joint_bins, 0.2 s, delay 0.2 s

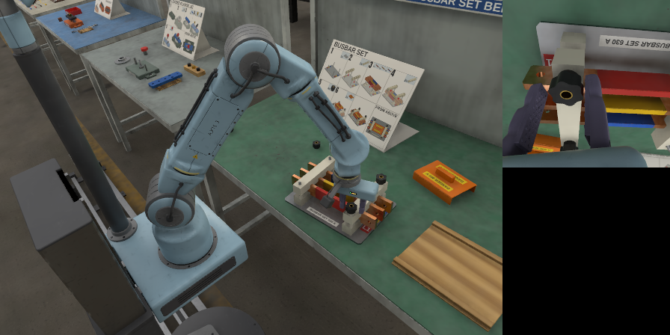R joints 32 31 0 118 -10 36 -63, 436 -234 105, 0 0 -100, -39 92 0, 40. Torso joints 565. Camera -119 -666 824, 42 65 -63, 78 -62 -12

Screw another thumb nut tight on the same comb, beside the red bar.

146 130 147 126 109 132 51 141 127
